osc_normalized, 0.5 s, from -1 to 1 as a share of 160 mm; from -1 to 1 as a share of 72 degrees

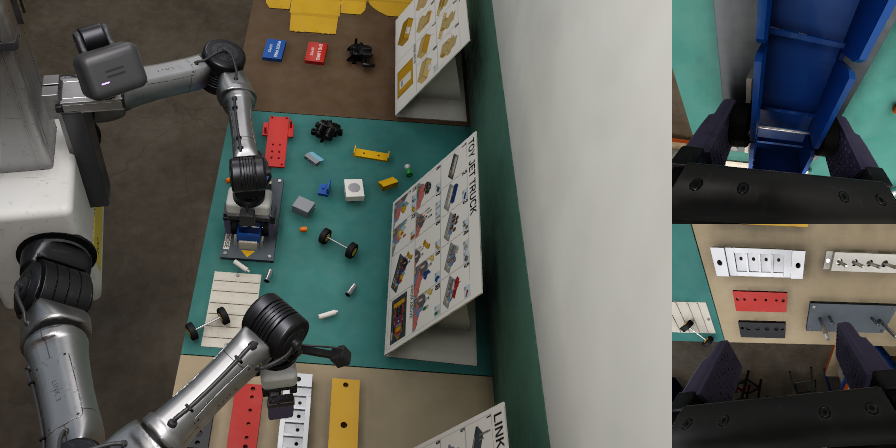R 391 -429 1075, 0 0 -100, 0 -100 0, 94. L 390 91 836, 0 0 -100, 98 -22 0, 85. Base. Camera 334 -1005 2194, 14 62 -78, 99 -16 5

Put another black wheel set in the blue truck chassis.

[0.000, 0.000, 0.000, 0.000, 0.000, 0.000, -1.00, 0.000, 0.000, 0.106, 0.000, 0.000, 0.000, -1.00, 0.000, 0.000, 0.000]
